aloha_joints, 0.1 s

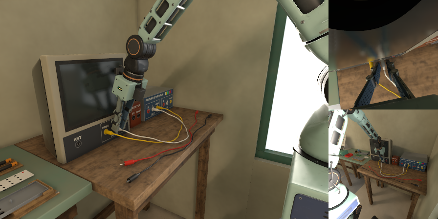R joints -8 31 -4 104 5 23 -4, 617 53 61, 37 3 -93, 8 -100 0, 22. Torso joints 239. Camera 106 510 318, 55 -78 -29, -82 -57 0
[-0.143, 0.542, -0.068, 1.823, 0.090, 0.395, -0.064, 0.16, 0.239]

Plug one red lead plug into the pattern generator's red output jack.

[-0.146, 0.516, -0.070, 1.839, 0.088, 0.403, -0.062, 0.16, 0.240]
